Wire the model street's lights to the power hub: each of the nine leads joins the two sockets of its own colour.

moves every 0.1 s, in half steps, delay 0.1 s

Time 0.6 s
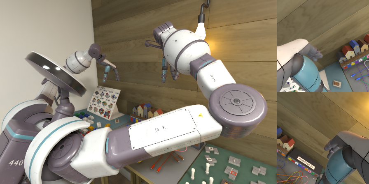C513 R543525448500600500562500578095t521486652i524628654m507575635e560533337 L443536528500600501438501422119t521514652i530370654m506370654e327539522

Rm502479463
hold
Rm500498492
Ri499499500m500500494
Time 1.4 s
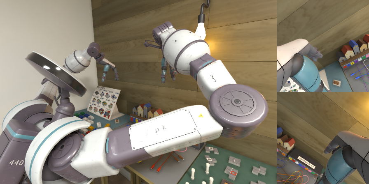C513 R542525447500600500562500579074t522491653i521617656m508554593e560533337 L441533525500600500438501422119t521514652i530370654m506370654e327539521

R476498467t500510500i500493499 L451440435e485470484
R473500467t500510500i500492500 L450438437e484468482
R476500472t500511500i500490496 L456446445e488470483
R484500479t500509498i501490490 L465458456
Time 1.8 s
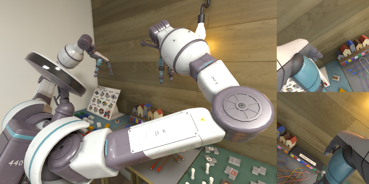C513 R537525440501600500562500579056t522505653i522607655m508554593e559534333 L431521512501600501438501422119t521514652i530370654m506370654e323533518

R491500489t500510493i502490485 L478472474
Rt502510486i503491485 L491488489
R500502500t502510482i502491490
Rt502507487i502491496
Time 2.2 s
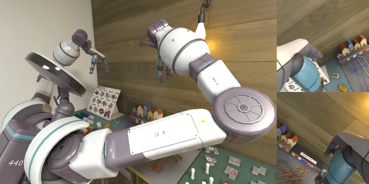C513 R535525438500600500562500578034t523519643i524592637m508554593e559534331 L427517507501600501438501422119t521514652i530370654m506370654e322530517

R500500500t500508493i501490499
Rt500509498i501490500
Rt500510499i501495500 B500503499
Ri500496500 B499509497
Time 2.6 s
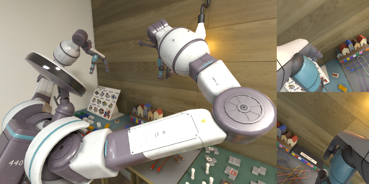C513 R535525438500600500562500578018t524529633i526581635m508554593e559534331 L427517507500600501438501422119t521514652i530370654m506370654e322530517

Rt500506500 B499517495
Rt500497500 B499523493
Rt500501499i501494498m500500498 B499528492
Rt500499500i500500501m500500501 B498532491
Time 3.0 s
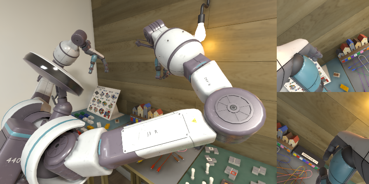C513 R530525440500600500563500578012t524534633i526578635m508554593e554534332 L423517511500600501437501422119t521514652i530370654m506370654e320530521

Rt500504500i500501500m500500501 B498535490
Rt500501500i500502500m500500501 B498537489
Rt501504498i501496498m500500497 B498537489
Rt500501500i500501500m501500500 B498535490
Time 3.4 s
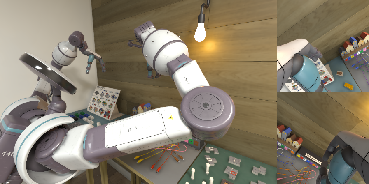C513 R521525444500600500565500576009t524536633i527577635m508554593e542534336 L416517518500600501435501424119t521514652i530370654m506370654e313530531

Ri500501500m500500501 B499531491
Rt500501501i499503501 B499527492
B499522493
B499516495
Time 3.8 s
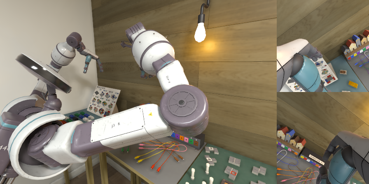C513 R512525449500600500567500574008t524538633i526578635m509554593e530534340 L409517526501600500433501426119t521514652i530370654m506370654e306530541

B499509497
hold
hold
hold
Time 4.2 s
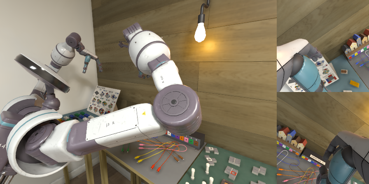C513 R510525450500600500568500573008t525538633i526578635m508554593e526534341 L408517527501600500432501427119t521514652i530370654m506370654e304530544

hold
hold
hold
hold
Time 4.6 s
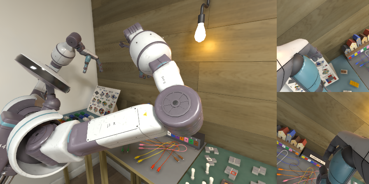C513 R510525450500600500568500573007t525538633i526578635m508554593e526534341 L408517527500600501432501427119t521514652i530370654m506370654e305530544

hold
hold
R500498500 L500498500
R498488499e511508519 L498488499e520504511
